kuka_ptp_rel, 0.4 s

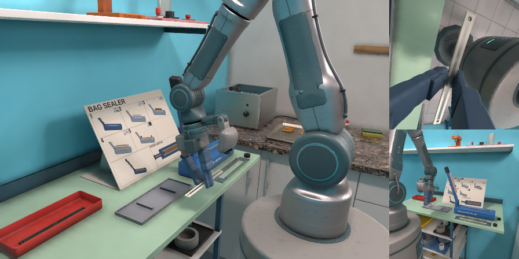R joints -58 14 135 0 48 -90, 181 244 106, -16 -26 -95, -50 -81 30, 13. Torso joints 245. Base. Camera -636 306 514, 96 -2 -30, -1 -100 4

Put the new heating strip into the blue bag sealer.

PTP_REL {A1 15.48, A2 1.05, A3 -1.72, A4 -6.34, A5 0.12, A6 -10.55}
GRIP(9.0)
